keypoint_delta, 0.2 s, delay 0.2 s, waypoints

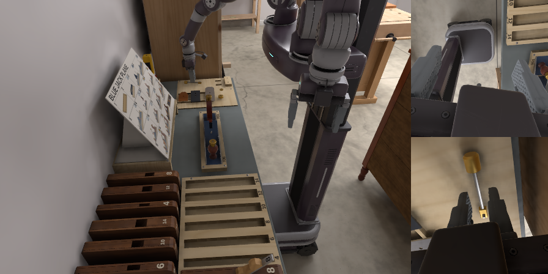R -106 683 1423, 6 100 -1, 5 0 100, 24. L 249 393 538, 0 100 1, -97 0 24, 94. Base. Camera 716, -3 62 79, 100 5 0

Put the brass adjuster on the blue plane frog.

R501516500498500500498500500 L500501499501500501500500499 B500500500
